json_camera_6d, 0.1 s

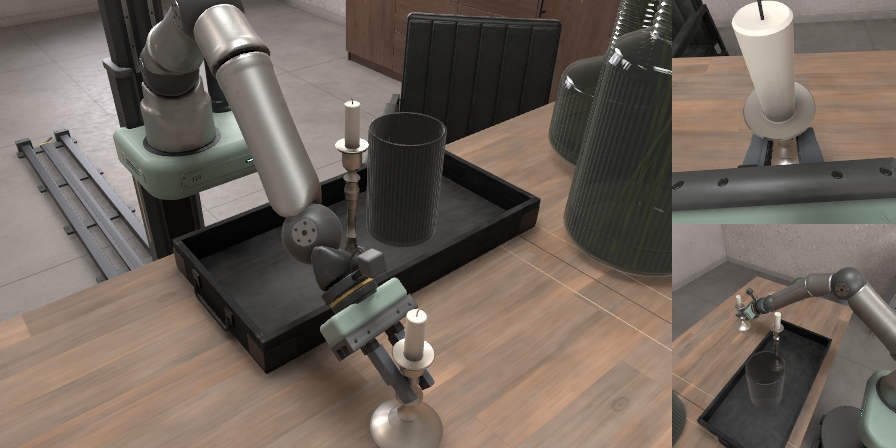R 94 194 700, 56 81 -17, -74 39 -54, 21. Camera 648, -1 -82 -57
{"arm": {"position": [0.094, 0.194, 0.700], "rotation": [0.374, -0.433, -0.820, -0.742, 0.392, -0.544], "gripper": 0.021}}

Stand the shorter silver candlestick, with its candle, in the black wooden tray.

{"arm": {"position": [0.094, 0.191, 0.698], "rotation": [0.373, -0.433, -0.821, -0.742, 0.392, -0.544], "gripper": 0.000}}
